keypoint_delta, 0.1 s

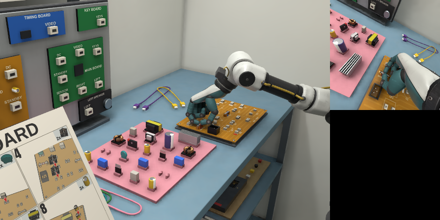R 124 468 965, -5 96 -28, -85 11 52, 0, tips 18 38 105, 19 55 109, 6 44 68, -10 41 60, -22 40 55. Base. Camera 489, 1 40 92, 100 -3 0

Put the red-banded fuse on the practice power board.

R502494499498501500498501500t500507497i501491495m500501499r500500499l500501498 B500500500
